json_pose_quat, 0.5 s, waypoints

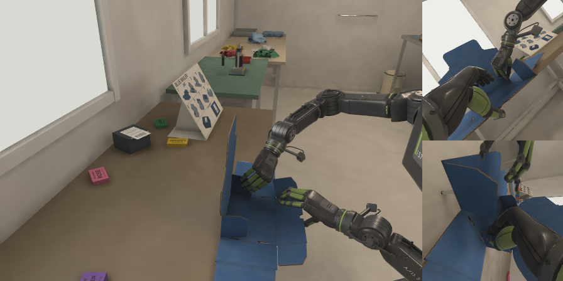R 558 -60 837, 60 6 -80, -9 100 1, 0, tips 14 36 124, 22 48 125, 3 46 125, -13 47 122, -28 49 109. L 424 42 852, 65 -37 -67, -58 32 -75, 77, tips 15 2 124, 21 -90 126, 4 -90 125, -12 -91 121, -27 -90 109. Base. Camera 530 797 1435, 16 -88 -44, -98 -18 0
{"right": {"position": [0.558, -0.060, 0.837], "rotation": [0.317, -0.039, 0.947, 0.019], "gripper": 0.000, "thumb": [0.014, 0.036, 0.124], "index": [0.022, 0.048, 0.125], "middle": [0.003, 0.046, 0.125], "ring": [-0.013, 0.047, 0.122], "little": [-0.028, 0.049, 0.109]}, "left": {"position": [0.424, 0.042, 0.852], "rotation": [0.206, -0.462, 0.787, -0.353], "gripper": 0.077, "thumb": [0.015, 0.002, 0.124], "index": [0.021, -0.090, 0.126], "middle": [0.004, -0.090, 0.125], "ring": [-0.012, -0.091, 0.121], "little": [-0.027, -0.090, 0.109]}, "base": [0.000, 0.000, 0.000]}

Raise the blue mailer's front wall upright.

{"right": {"position": [0.556, -0.062, 0.822], "rotation": [0.307, -0.041, 0.951, 0.016], "thumb": [0.019, 0.064, 0.111], "index": [0.019, 0.032, 0.117], "middle": [0.005, 0.039, 0.121]}, "left": {"position": [0.473, 0.032, 0.896], "rotation": [0.197, -0.563, 0.757, -0.267], "gripper": 0.060, "thumb": [0.015, -0.007, 0.124], "little": [-0.028, -0.093, 0.108]}}
